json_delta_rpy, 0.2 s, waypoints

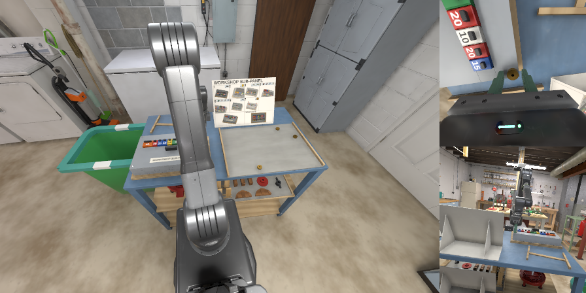R 566 -38 95, -1 0 -100, 99 -14 -1, 38. Camera -90 -14 667, 66 -12 -74, -18 -98 0

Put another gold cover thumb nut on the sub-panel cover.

{"arm": {"position": {"x": 0.0, "y": 0.2, "z": 14.3}}}
